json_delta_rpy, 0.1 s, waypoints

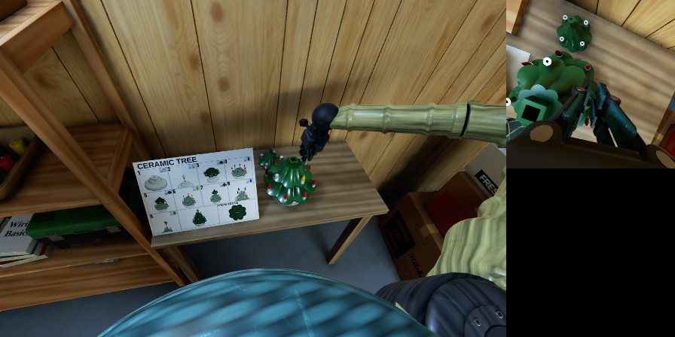R 664 -435 186, 24 -1 -97, -7 -100 0, 11. Base. Head -19 49. Camera 124 -26 847, 62 -21 -76, -32 -95 0

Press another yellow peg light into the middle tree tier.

{"arm": {"position": {"x": -0.3, "y": -0.4, "z": -1.3}, "rotation": {"roll": 0.3, "pitch": -0.1, "yaw": 0.1}, "grip": 0.15}, "head": {"pan": 0.2, "tilt": 0.0}}
